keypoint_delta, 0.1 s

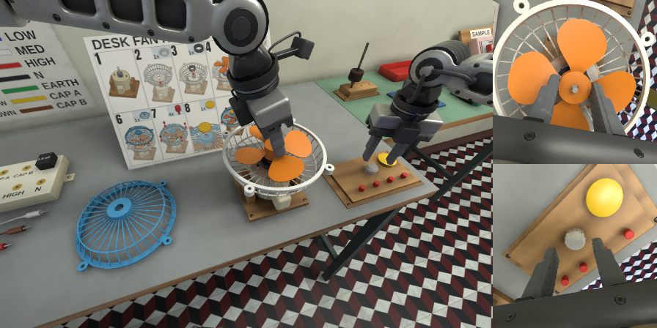R 307 351 350, 0 100 0, 98 0 -20, 42. L 51 261 298, 29 95 10, 32 0 -95, 37. Base. Head 2 47. Camera 414, 0 73 68, 100 0 0

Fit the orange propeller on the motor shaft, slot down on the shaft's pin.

L500503500489500534511500466 B500500500 E499500
